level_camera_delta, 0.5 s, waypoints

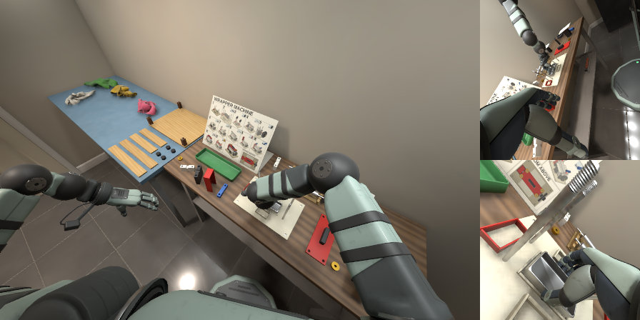R 131 677 348, 0 100 0, 60 0 80, 45, tips 12 10 105, 17 67 105, 3 68 105, -11 68 102. L -339 525 230, -1 100 0, -97 0 -25, 81, tips 13 10 103, 18 -89 104, 3 -89 105, -11 -90 102. Base. Camera 711, 0 75 66, 100 0 0

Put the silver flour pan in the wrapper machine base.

R500501500500502500513t500493500i500507500m500506500r500506500 L500500500 B500500500
